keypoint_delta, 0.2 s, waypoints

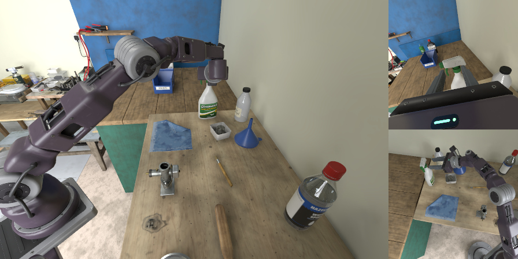R 67 268 739, -1 38 93, 100 0 1, 47. Camera 539, 0 61 79, 100 0 0

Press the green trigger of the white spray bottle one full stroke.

R502512505456501497536501501
